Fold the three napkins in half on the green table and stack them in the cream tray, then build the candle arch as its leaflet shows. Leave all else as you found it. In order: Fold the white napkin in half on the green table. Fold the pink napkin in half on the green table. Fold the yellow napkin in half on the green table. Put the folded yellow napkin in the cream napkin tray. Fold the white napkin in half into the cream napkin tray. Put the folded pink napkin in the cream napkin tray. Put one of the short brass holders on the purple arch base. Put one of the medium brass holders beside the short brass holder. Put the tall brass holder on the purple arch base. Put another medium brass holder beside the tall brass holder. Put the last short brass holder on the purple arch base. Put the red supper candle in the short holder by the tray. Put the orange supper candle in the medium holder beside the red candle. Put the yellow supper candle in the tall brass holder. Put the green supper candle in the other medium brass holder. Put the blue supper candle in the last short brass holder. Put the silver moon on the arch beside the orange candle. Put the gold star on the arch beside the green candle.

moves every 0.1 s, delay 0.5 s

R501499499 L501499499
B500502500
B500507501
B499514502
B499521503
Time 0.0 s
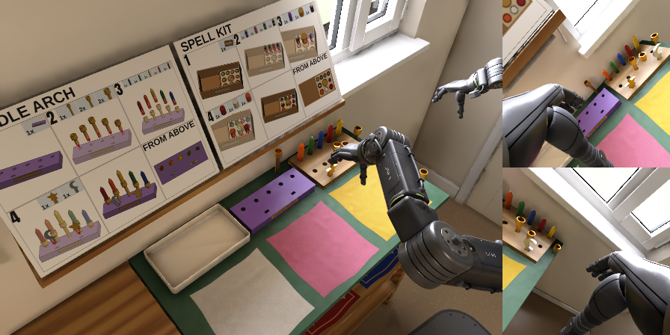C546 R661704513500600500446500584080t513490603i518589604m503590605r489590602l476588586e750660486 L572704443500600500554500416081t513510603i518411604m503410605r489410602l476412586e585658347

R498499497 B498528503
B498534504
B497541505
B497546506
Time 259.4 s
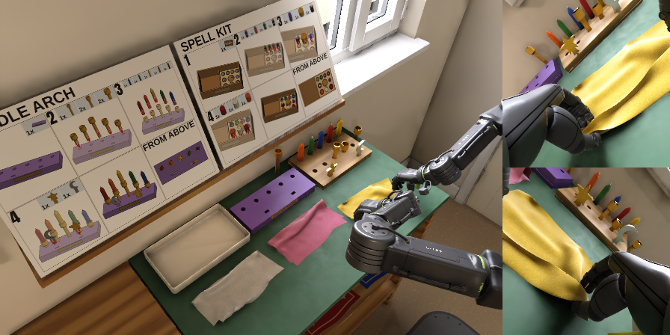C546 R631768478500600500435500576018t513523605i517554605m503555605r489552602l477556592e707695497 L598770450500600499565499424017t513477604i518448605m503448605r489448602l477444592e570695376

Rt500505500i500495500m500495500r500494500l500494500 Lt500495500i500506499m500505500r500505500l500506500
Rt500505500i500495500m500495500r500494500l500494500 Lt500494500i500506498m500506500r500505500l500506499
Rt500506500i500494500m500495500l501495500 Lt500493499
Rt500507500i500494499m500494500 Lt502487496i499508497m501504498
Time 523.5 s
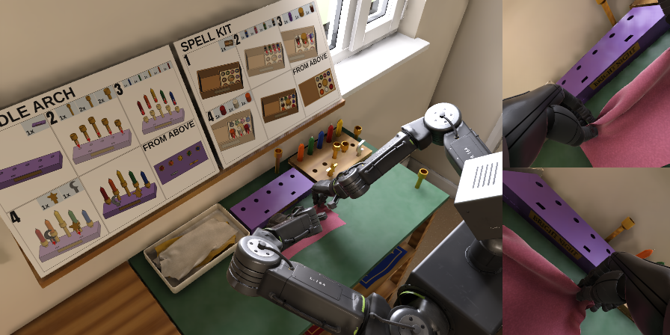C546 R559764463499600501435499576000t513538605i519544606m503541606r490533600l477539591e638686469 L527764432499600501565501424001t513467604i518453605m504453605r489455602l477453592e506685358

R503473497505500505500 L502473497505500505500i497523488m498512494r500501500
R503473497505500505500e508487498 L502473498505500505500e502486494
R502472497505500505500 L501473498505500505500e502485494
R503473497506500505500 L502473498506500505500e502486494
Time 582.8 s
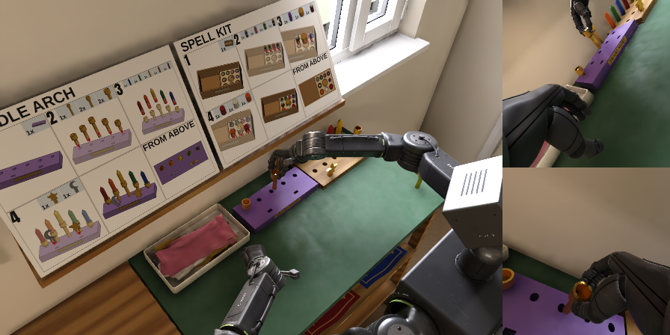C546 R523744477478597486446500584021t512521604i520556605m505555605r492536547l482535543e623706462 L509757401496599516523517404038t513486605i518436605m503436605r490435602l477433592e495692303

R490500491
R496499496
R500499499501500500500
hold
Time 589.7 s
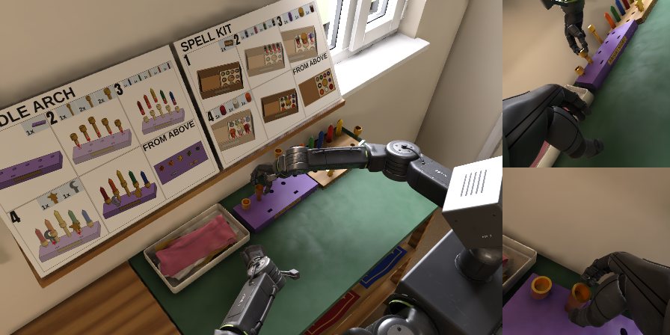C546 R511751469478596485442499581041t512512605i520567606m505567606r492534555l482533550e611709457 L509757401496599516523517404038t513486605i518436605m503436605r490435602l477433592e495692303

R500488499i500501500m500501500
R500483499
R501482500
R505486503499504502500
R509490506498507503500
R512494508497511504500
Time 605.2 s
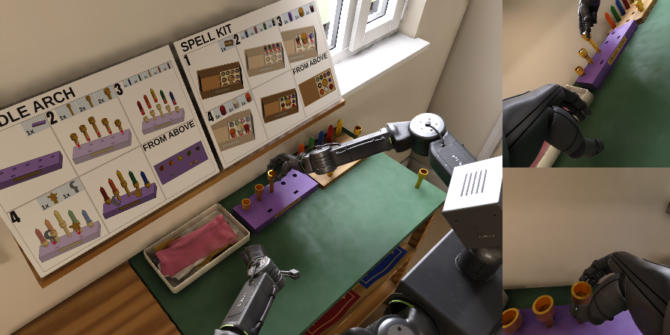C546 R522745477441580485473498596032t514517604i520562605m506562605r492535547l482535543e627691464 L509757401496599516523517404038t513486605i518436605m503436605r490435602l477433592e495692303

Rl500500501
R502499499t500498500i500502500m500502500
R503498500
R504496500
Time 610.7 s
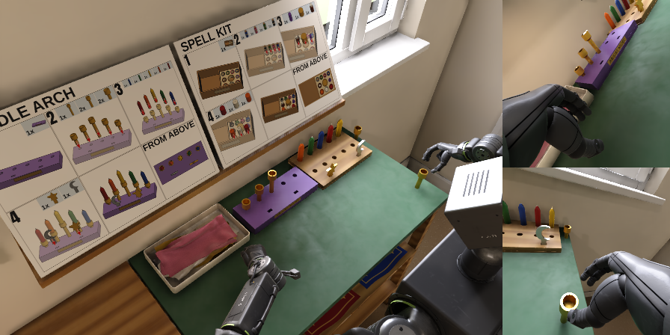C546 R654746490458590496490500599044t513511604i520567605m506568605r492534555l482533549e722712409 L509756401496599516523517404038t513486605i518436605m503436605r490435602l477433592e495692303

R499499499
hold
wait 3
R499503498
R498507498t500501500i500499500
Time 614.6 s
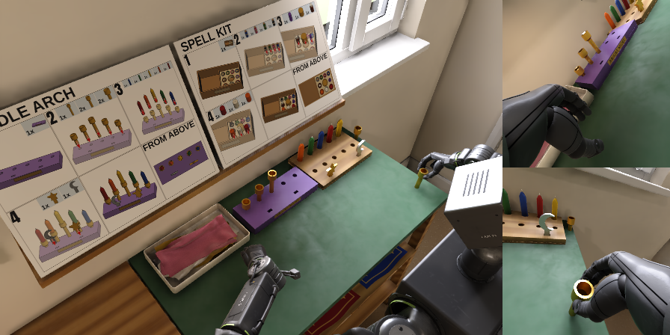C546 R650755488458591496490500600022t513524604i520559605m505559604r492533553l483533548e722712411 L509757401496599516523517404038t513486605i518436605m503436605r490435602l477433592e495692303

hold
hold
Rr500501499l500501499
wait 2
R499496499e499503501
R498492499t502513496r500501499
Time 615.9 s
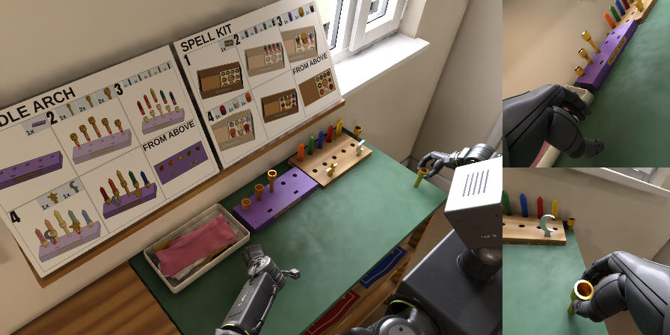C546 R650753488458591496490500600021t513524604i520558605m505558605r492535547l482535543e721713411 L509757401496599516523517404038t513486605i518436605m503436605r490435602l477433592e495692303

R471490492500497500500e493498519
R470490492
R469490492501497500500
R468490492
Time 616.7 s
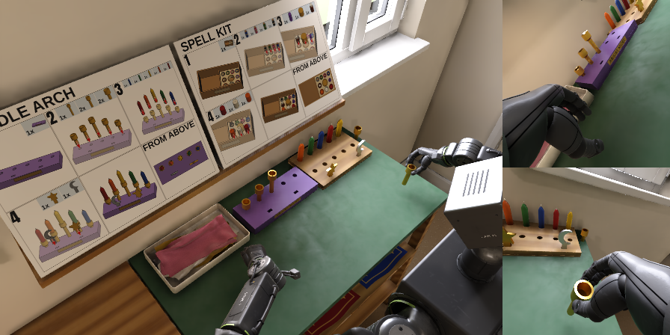C546 R636747485459591494487500599021t513524604i520558605m505558605r491536547l482535543e719711419 L509757401496599516523517404038t513486605i518436605m503436605r490435602l477433592e495692303

R461498493500497501500
R460498493500497500500
R459498493500497500500
R458498493500497500500
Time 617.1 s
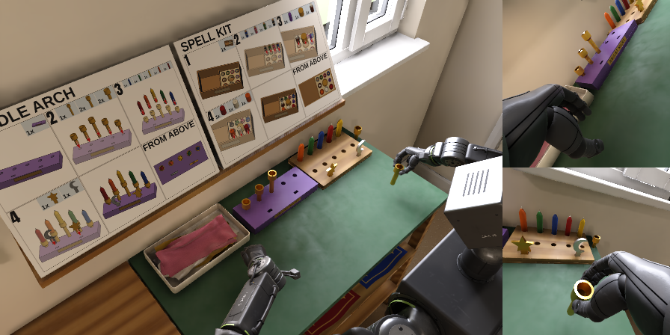C546 R624745483459591493484500599021t513524604i520558605m505558605r491536547l482535543e715707428 L509757401496599516523517404038t513486605i518436605m503436605r490435602l477433592e495692303

R457498492
R456497492500497501500
R456497492
R456497492501497500500
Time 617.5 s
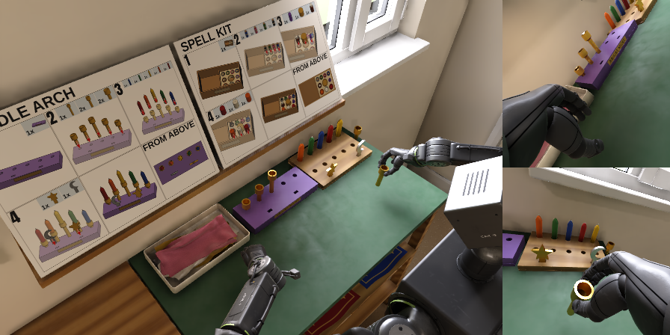C546 R611744481459591492481500598021t513524604i520558605m505558605r491536547l482535543e708701439 L509757401496599516523517404038t513486605i518436605m503436605r490435602l477433592e495692303

R456497492501497500500
R456498492500497500500
R456498493500497501500
R457498495500497501500
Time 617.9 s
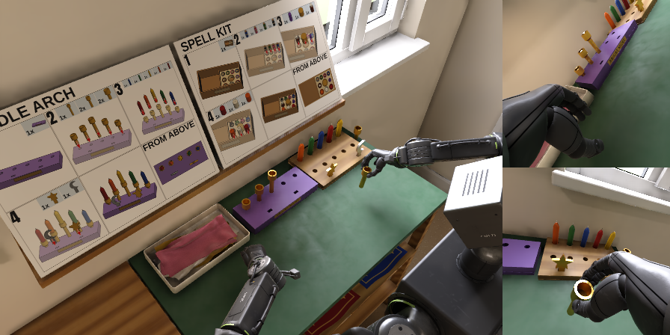C546 R595744479459591490478500597021t513524604i520558605m505558605r491536547l482535543e693692454 L509757401496599516523517404038t513486605i518436605m503436605r490435602l477433592e495692303

R458498498500497500500
R459499501500497500500e455489510
R460499504501497500500e458492508
R461499506501497500500e460494506
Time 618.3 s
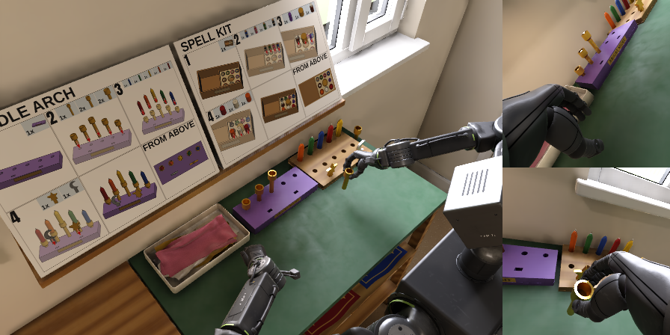C546 R580743477460591489475500597021t513524604i520558605m505558605r491536547l482535543e678687461 L509757401496599516523517404038t513486605i518436605m503436605r490435602l477433592e495692303

R462499507501497500500e461496504
R464499507501497500500
R465500507501497500500
R467499506501497500500
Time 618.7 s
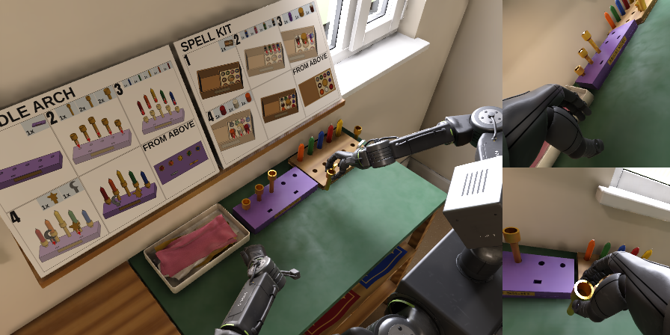C546 R565743477460591488471500596021t513524604i520558605m505558605r491536547l482535543e663684465 L509757401496599516523517404038t513486605i518436605m503436605r490435602l477433592e495692303

R468500507501497500500
R469500508501497500500
R470501509501497500500
R472502510501497500500
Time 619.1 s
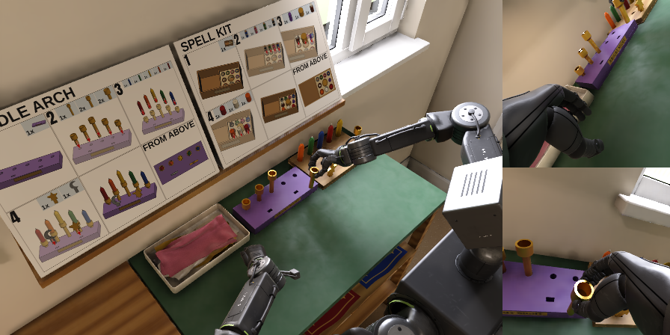C546 R554743479461591487468500595021t513524604i520558605m505558605r491536547l482535543e654683466 L509757401496599516523517404038t513486605i518436605m503436605r490435602l477433592e495692303

R473502511502497500500e470503496
R475502511e471502495
R483501508
R492500504501499500500
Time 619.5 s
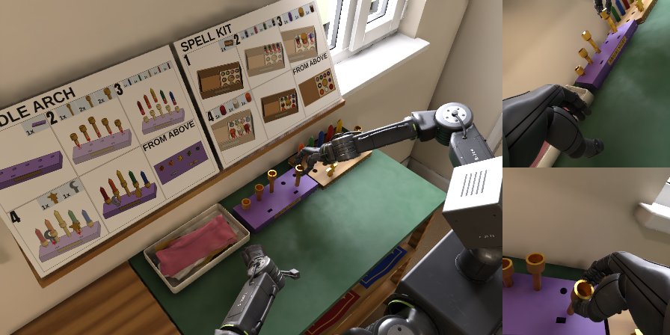C546 R543744481462592486465500594021t513524604i520558605m505558605r491536547l482535543e643684466 L509757401496599516523517404038t513486605i518436605m503436605r490435602l477433592e495692303

hold
hold
hold
hold
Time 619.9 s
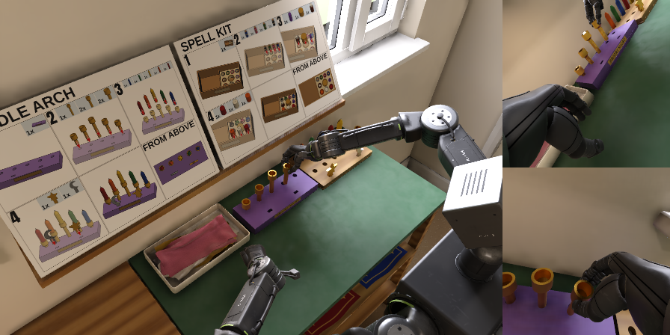C546 R533745485463592486462499592021t513524604i520558605m505558605r491536547l482535543e633685465 L509757401496599516523517404038t513486605i518436605m503436605r490435602l477433592e495692303

hold
hold
R502500501
hold
hold
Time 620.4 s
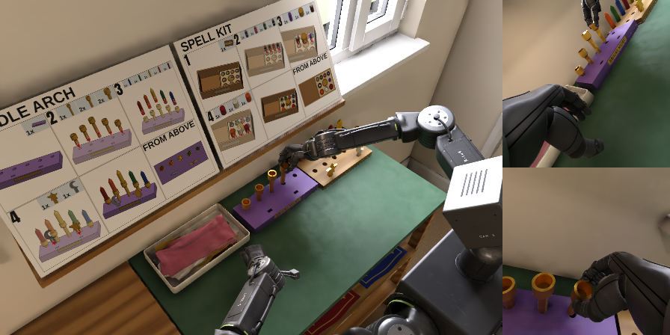C546 R532745485464592486461499592021t513524604i520558605m505558605r491536547l482535543e631685464 L509757401496599516523517404038t513486605i518436605m503436605r490435602l477433592e495692303

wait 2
Rt500513496i500493499
R501500500501501499500
R501501500
R501502500502500498500
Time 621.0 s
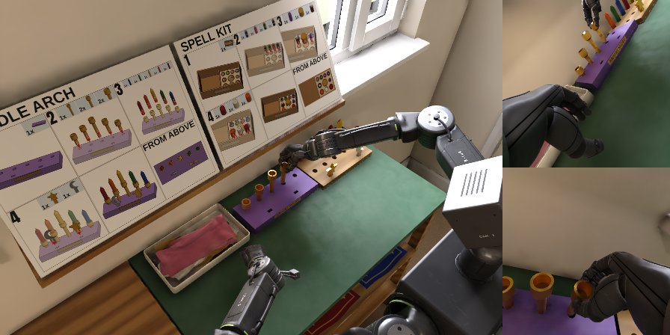C546 R532745486464592486461499592021t513524604i520558605m505558605r491536547l482535543e631685465 L509757401496599516523517404038t513486605i518436605m503436605r490435602l477433592e495692303

R501502500
R501502500502500498500
R501503499
R501503499501500499500
R501504499
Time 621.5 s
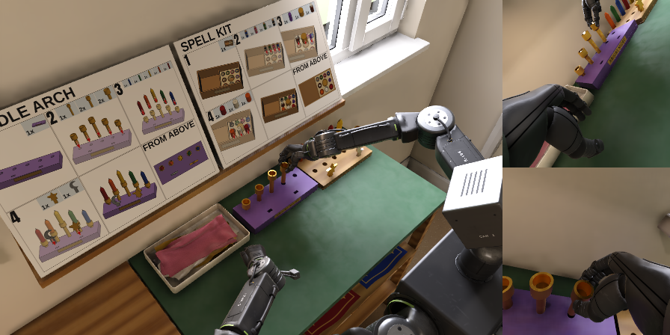C546 R532745486464592487462498592021t512524604i521558605m505558605r491536547l482535543e630685464 L509757401496599516523517404038t513486605i518436605m503436605r490435602l477433592e495692303

R501504500
R501504500t502513496
R501504499
R501504499
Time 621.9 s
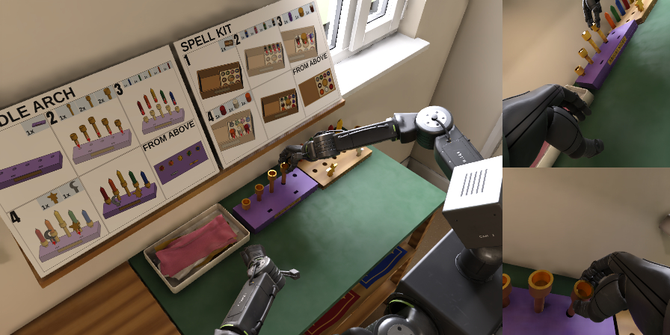C546 R532747486466593488461497592021t512524604i521558605m505558605r491536547l482535543e629685464 L509757401496599516523517404038t513486605i518436605m503436605r490435602l477433592e495692303

R502504499
R502504500
R502504500
R501504500
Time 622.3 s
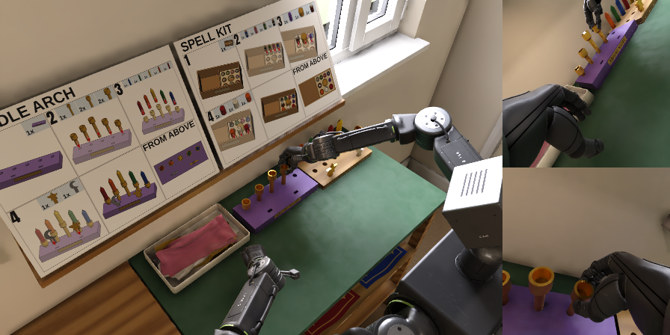C546 R532748486467594489461497592021t512524604i521558605m505558605r491536547l482535543e629686464 L509757401496599516523517404038t513486605i518436605m503436605r490435602l477433592e495692303

R501504499
R501504499t503513497i498493498
R501504499
R501504499
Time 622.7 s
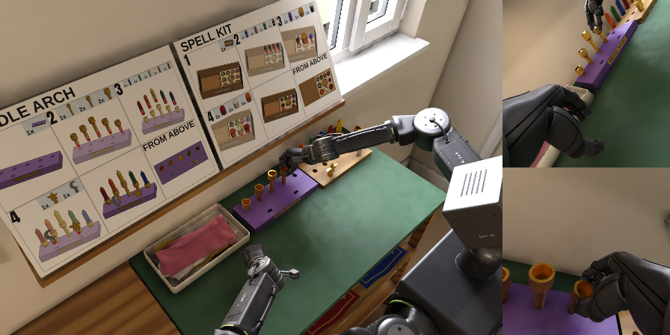C546 R532750486467594489461497592021t512524604i521558605m505558605r491536547l482535543e629687464 L509757401496599516523517404038t513486605i518436605m503436605r490435602l477433592e495692303

R501504500
R501504500
R501499500
Rt500513496i499492498
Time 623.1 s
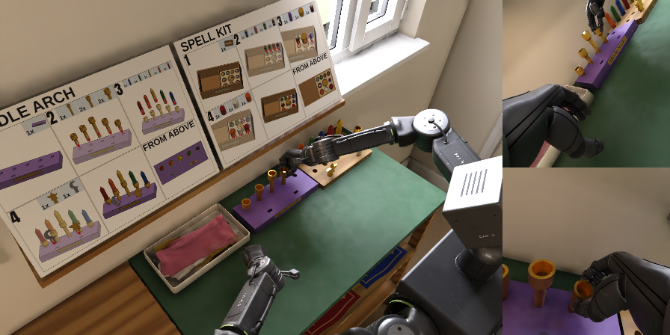C546 R532751486467594489461497592021t513524604i520558605m505558605r491536547l482535543e629688464 L509757401496599516523517404038t513486605i518436605m503436605r490435602l477433592e495692303

hold
hold
hold
hold
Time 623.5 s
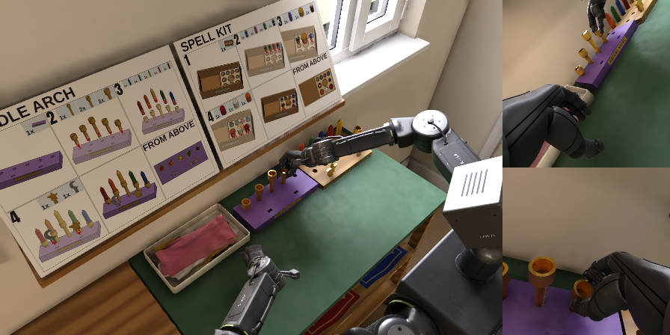C546 R532752486466594489461497592021t514524604i520558605m505558605r491536547l482535543e629689464 L509756401496599516523517404038t513486605i518436605m503436605r490435602l477433592e495692303

Rt500512496i499493498m500495498
R501500499t500506498i500497499m500498499
Rt501500500i500501500m500501500
Rt500499500
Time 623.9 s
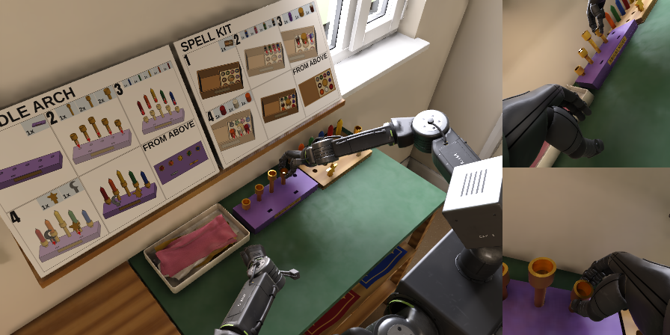C546 R532752486467594489461497592021t514524604i520558605m505558605r491536547l482535543e629688464 L509757401496599516523517404038t513486605i518436605m503436605r490435602l477433592e495692303

hold
Rt500499500i500501500m500501500
Rt500498500i500503500m500503500
Rt500495500i500505500m500505500
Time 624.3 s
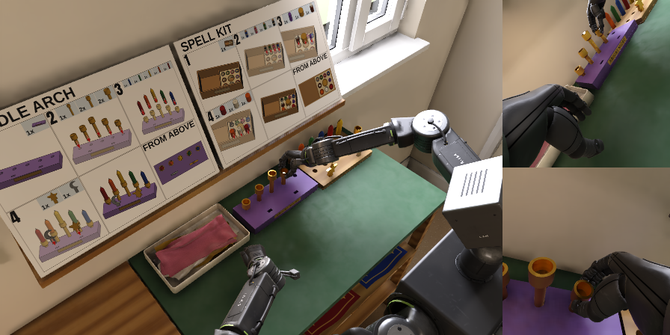C546 R532752486467594489461497592022t514523604i520559605m505558605r491536547l482535543e629688464 L509757401496599516523517404038t513486605i518436605m503436605r490435602l477433592e495692303

Ri500503500r500500501l500500501
Rt499496500i500501500m500501500r500500503l500498502
Ri500499500r501497504l501497503
Rt499496500i500502500m500502500r500499505l500499503
Ri500502500l500500502
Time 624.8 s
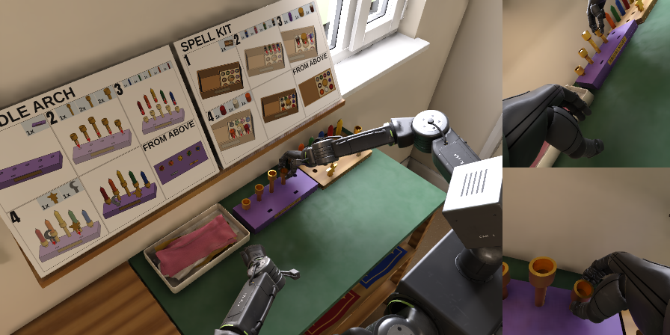C546 R532752486467594489461497592029t514520604i520563605m505562605r491536547l482535543e629688464 L509757401496599516523517404038t513486605i518436605m503436605r490435602l477433592e495692303

Rr500500503l500500501
Rr500499502l501500501
R502498500t500498500i500502500m500502500r500500502l501500501
R502496500r500500502l500500501
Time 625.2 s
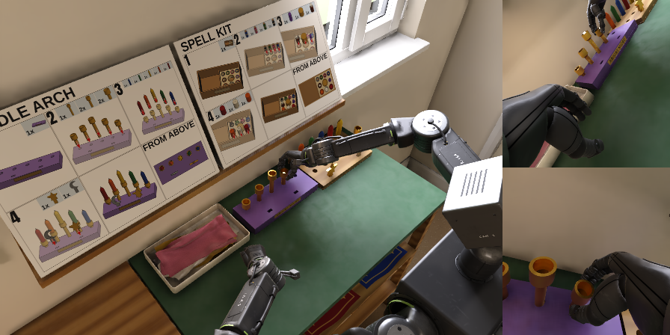C546 R532752486467594489461497592034t513516604i520564605m505563605r492534550l482533545e629688464 L509757401496599516523517404038t513486605i518436605m503436605r490435602l477433592e495692303

R503496500l500500501
Rl500500501
Rl500500501
Rl500500501
hold
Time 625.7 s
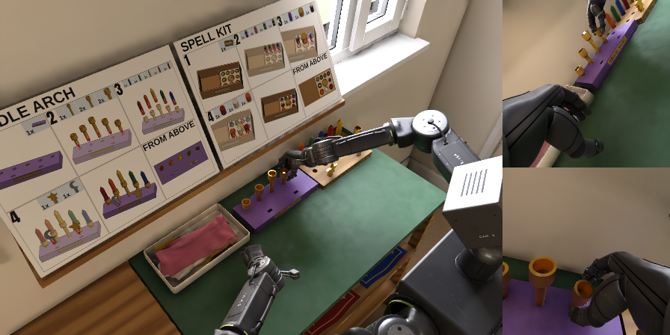C546 R532752486467594489461497592040t513513604i520566605m505566605r492534554l482533548e629688464 L509757401496599516523517404038t513486605i518436605m503436605r490435602l477433592e495692303

hold
R502493500
R504487501
R506483502
R508483503
R514486507499502499500
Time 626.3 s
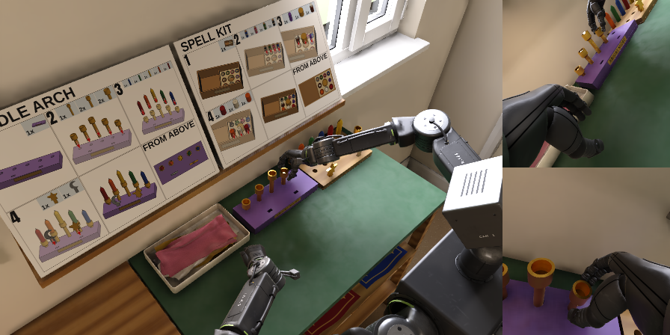C546 R533752486467594489461497592043t513512604i520567605m505567605r492534556l482533549e629688465 L509757401496599516523517404038t513486605i518436605m503436605r490435602l477433592e495692303

R521489512499503498500
R527490516499505497500e518492502
R531490519499505498500e522491502
R532492520499505498500
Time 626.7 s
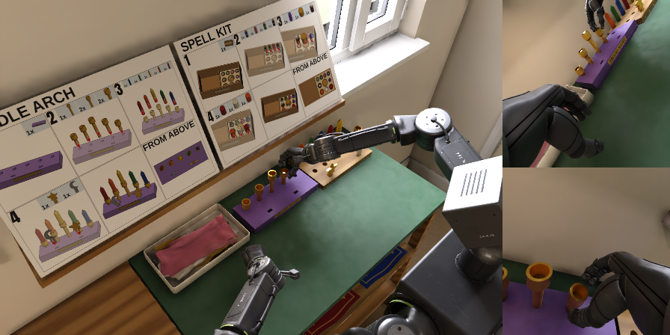C546 R534748487467594489461497592043t513512604i520567605m505567605r492534556l482533549e631686465 L509757401496599516523517404038t513486605i518436605m503436605r490435602l477433592e495692303

R533494521499505498500
R534496523500505498500
R535497525500505498500
R537498526500505498500
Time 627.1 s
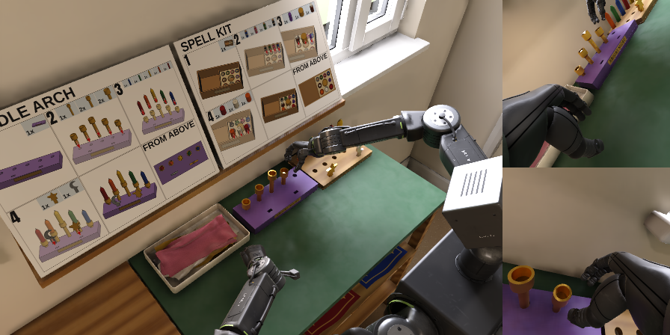C546 R539745490468594489464499593043t513512604i520567605m505567605r492534556l482533549e635684465 L509757401496599516523517404038t513486605i518436605m503436605r490435602l477433592e495692303

R538498527500505499500e525500500
R540498528501505499500e526499499
R541498529501505499500
R541499530501506498500
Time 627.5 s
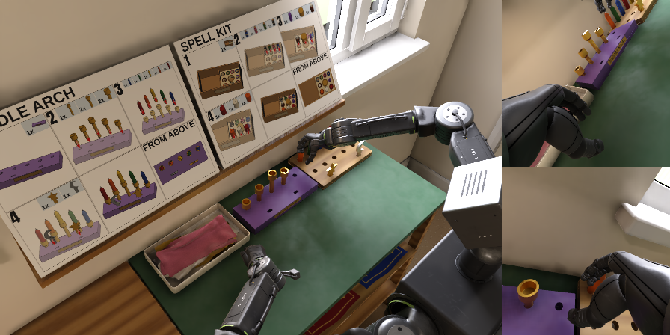C546 R550742497469595490469500595043t513512604i520567605m505567605r492534556l482533549e644683466 L509757401496599516523517404038t513486605i518436605m503436605r490435602l477433592e495692303

R541499531500506498500
R541500532500505498500
R540501533500505498500
R539502534e513503498
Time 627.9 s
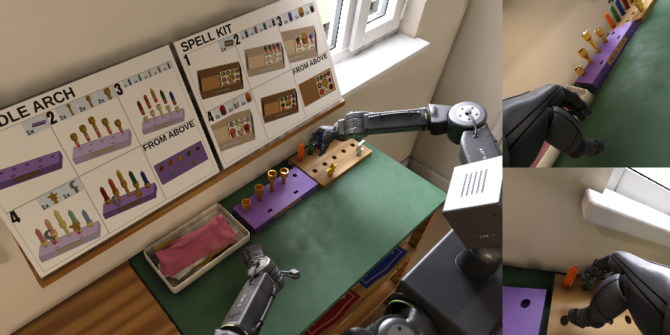C546 R562742506470595492475500597043t513512604i520567605m505567605r492534556l482533549e653683466 L509757401496599516523517404038t513486605i518436605m503436605r490435602l477433592e495692303

R537503534501504499500
R536503534501504499500
R535503533501504498500
R533503532501504498500
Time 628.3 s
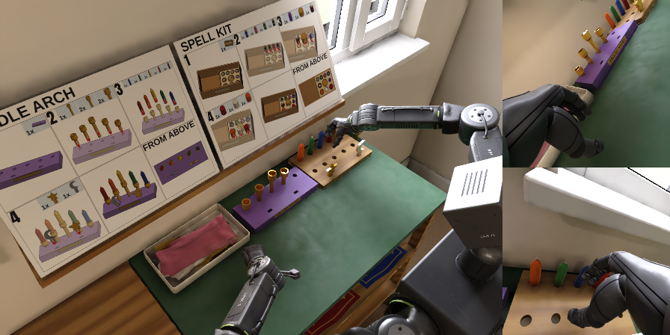C546 R576742517471596494481501598043t513512604i520567605m505567605r492534556l482533549e661684466 L509757401496599516523517404038t513486605i518436605m503436605r490435602l477433592e495692303

R532504531
R530506529501503499500
R527509528
R524512527
